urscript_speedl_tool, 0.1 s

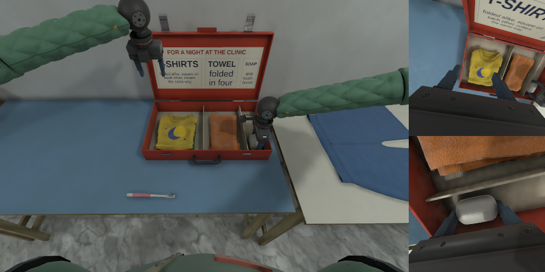R 240 655 506, 0 100 0, 0 0 100, 84. L -202 377 631, 0 99 14, 100 0 0, 72. Base. Head 0 50. Camera 687, 0 77 64, 100 0 0

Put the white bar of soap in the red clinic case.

speedl(in_tool([-0.001, 0.000, 0.018, 0.00, 0.00, 0.00]), a=5) # right
rq_move(74) # right
speedl(in_tool([0.000, 0.000, 0.000, 0.00, 0.00, 0.00]), a=5) # left
rq_move(88) # left
set_base([0.000, 0.000, 0.00])
set_head([0.00, 0.00])
